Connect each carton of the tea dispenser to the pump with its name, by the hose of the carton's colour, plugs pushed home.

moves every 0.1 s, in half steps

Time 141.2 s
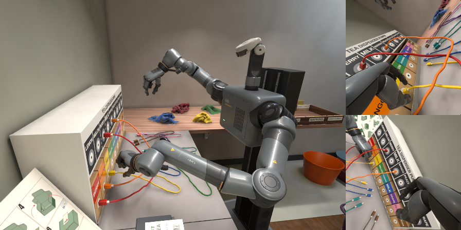C520 R472555496478594524416494447012t517526624i525566625m506544575r487540567e539535586 L453618411452585523543545422012t517474624i525434625m506456574r487460566e569594365

R494572412512488508500 L550446473523520467500r500500501
R500572412512490508500 L559430478503524470500
R501574414509490508500 L566426482485528475500
R503576415509490508500 L568426489474526484500e517436467
R504576416507490510500 L564430496471520490500
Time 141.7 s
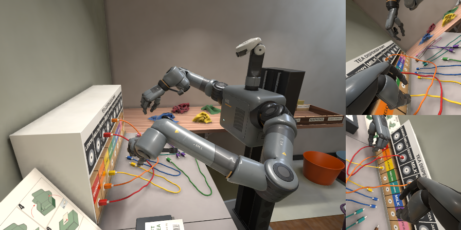C520 R472572474470590531421494439012t517526624i525566625m506544575r487540567e518541570 L469601406475593527535535413013t517474624i525433625m506456575r487460567e570582359

R504578416509492511500 L554440504479514494500
R504580419508492512500e432526379 L541452508487510496500
R506584421508490512500e443528379 L522474509
R504586425508490515500e453530380 L506492505
R503594435508492518500 L497502503499500499500
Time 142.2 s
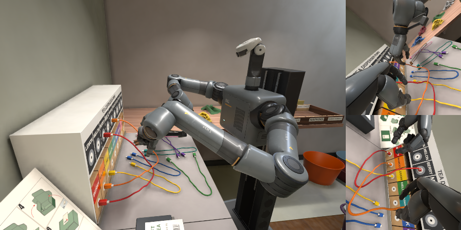C520 R473595450456582536427490432012t517526624i525566625m506544575r487540567e504550548 L478590406479596518530524408013t517474624i525433625m506456575r487460567e572575356

R499598445506492520500
R490604466505492521500
R478608491504492523500e489548432
R462604517502494518500e496542458
R452592531500496511500e499538480
